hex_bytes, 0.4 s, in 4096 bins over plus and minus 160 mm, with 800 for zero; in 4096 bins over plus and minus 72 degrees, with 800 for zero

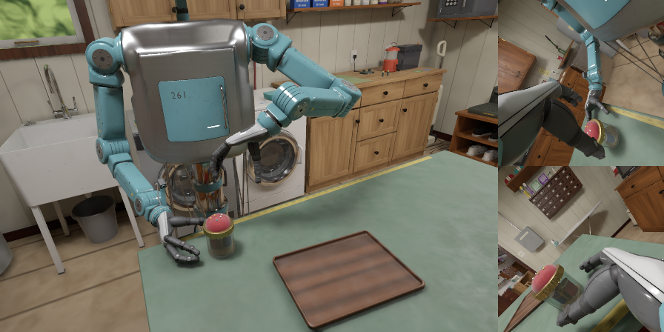R -150 475 564, 98 13 -18, -19 13 -97, 94, tips 15 -9 124, 21 98 127, 4 102 125. L -50 335 628, -19 95 -27, 98 17 -10, 92, tips 15 7 124, 24 -101 125, 7 -100 125. Camera 511, -3 44 90, 100 6 0

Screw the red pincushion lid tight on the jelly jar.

8FE7DA56E800800800056800800800800800800800800800800800800800800800096800800800800800800800800800
